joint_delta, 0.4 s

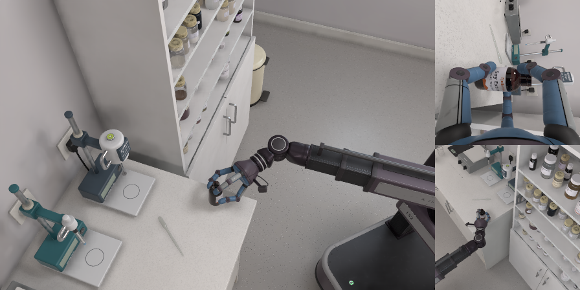R joints 43 71 78 78 -54 -42, 721 -356 990, 97 18 -16, 24 -62 75, 46, tips 0 -31 146, 22 15 145, -31 17 147. Torso joints 550. Camera 966 213 2139, -23 -52 -82, -91 42 -1

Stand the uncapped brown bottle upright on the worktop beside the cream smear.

R439512512489464502485t499509497i498500500m512488495
